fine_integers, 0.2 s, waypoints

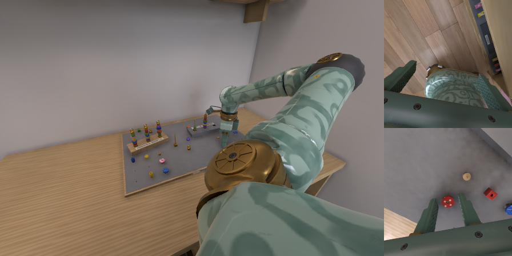R 150 -647 880, 0 0 -100, -4 -100 0, 38. L 384 147 582, 0 0 -100, 0 -100 0, 110. Base. Head -74 32. Camera 139 -86 1286, 24 -82 -53, -96 -28 0
15011,-64682,87992,31394,-565,1,3772,38434,14669,58172,-31413,0,9,11000,0,0,0,-12830,5530

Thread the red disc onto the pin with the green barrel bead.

15006,-64690,88000,31389,-571,0,0,38429,14664,58181,-31415,1,5,11000,-3,-4,-3,-12809,5538
